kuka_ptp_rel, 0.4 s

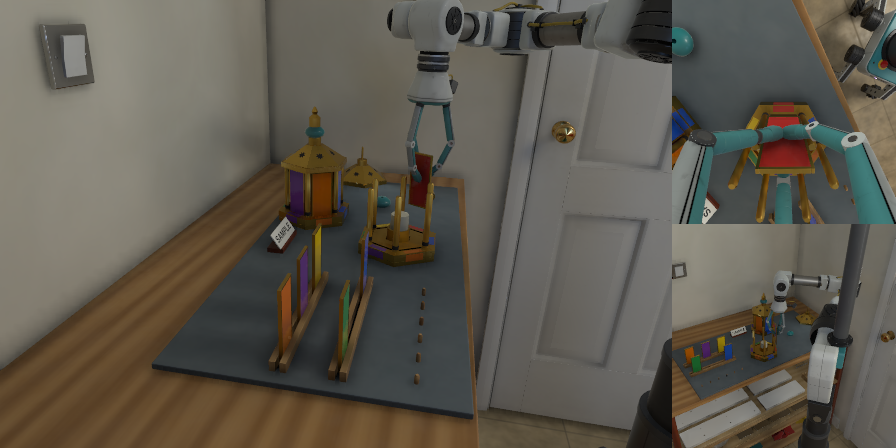R joints 108 102 -105 118 -92 92 115, 318 -454 150, 3 2 -100, 14 99 2, 2, tips 0 -8 198, 5 1 199, -9 5 200. Torso joints 417. Base. Camera 915 326 441, -42 -82 -38, -89 45 2

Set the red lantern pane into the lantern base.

PTP_REL {A1 -2.80, A2 -1.34, A3 -2.21, A4 -0.81, A5 -1.59, A6 -5.03, A7 0.71}
GRIP(0.0)
SET_index({index_x 0.0, index_y -1.7, index_z -1.6})
